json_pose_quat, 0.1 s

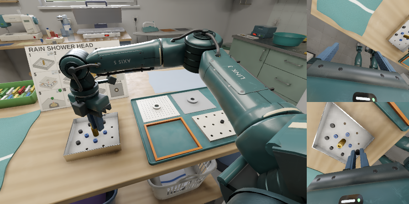R 480 -90 105, 0 -1 -100, -87 -49 1, 13. L 481 244 253, 0 0 -100, 0 -100 0, 110. Base. Head -35 36. Camera 102 -49 442, 67 -46 -59, -57 -82 0
{"right": {"position": [0.480, -0.090, 0.105], "rotation": [0.005, 0.864, -0.504, 0.001], "gripper": 0.013}, "left": {"position": [0.481, 0.244, 0.253], "rotation": [0.001, -1.000, -0.001, 0.000], "gripper": 0.110}, "base": [0.000, 0.000, 0.000], "head": [-0.603, 0.626]}

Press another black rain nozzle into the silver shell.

{"right": {"position": [0.492, -0.046, 0.085], "rotation": [0.001, 0.866, -0.500, 0.001], "gripper": 0.000}, "left": {"position": [0.480, 0.244, 0.253]}}
